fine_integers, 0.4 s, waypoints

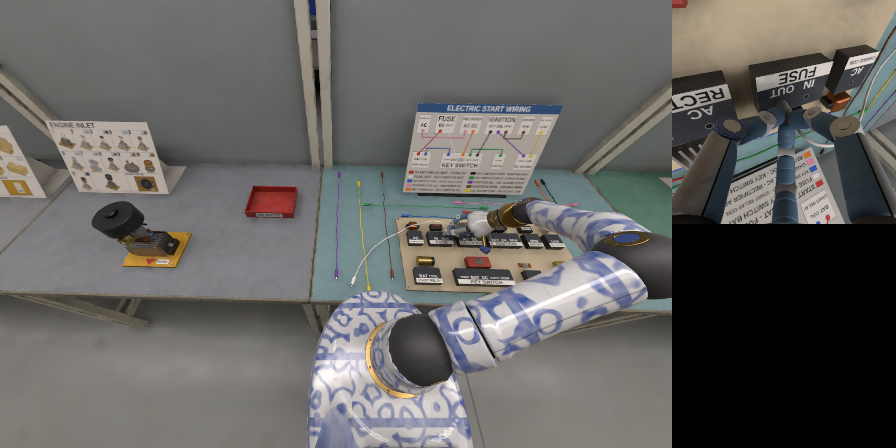R 468 -280 68, 29 43 -86, 45 73 52, 4, tips 0 -8 147, 9 8 144, -7 7 144. Base. Head 0 55. Camera 10 152 769, 57 0 -82, 0 -100 0
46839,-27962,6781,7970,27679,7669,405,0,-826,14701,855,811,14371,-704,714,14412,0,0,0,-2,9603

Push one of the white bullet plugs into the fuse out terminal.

47005,-27628,7232,8021,27767,7574,0,0,-814,14698,-41,124,13859,193,39,13891,11,13,-1,-4,9603
